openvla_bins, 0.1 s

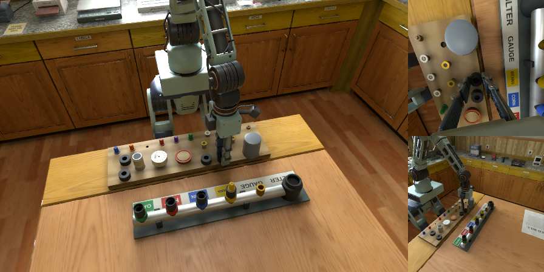R 59 56 858, 2 70 71, 31 67 -67, 33. Base. Camera 694, -2 -70 -71

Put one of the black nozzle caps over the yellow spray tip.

128 124 122 128 125 126 51 128 128 128
